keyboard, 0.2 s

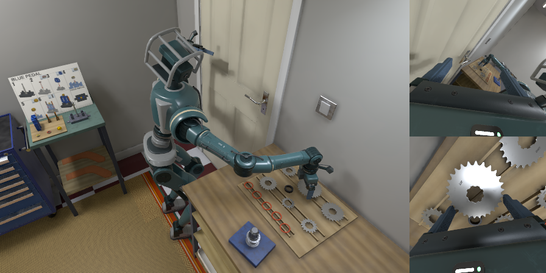R 468 1005 785, 7 100 -1, 3 -1 -100, 109. L 5 654 1525, 79 7 -61, -53 -42 -74, 110. Base. Camera 1063, -1 66 75, 100 1 0

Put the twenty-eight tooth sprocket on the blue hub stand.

R> a21 r16 s19 e6 x10
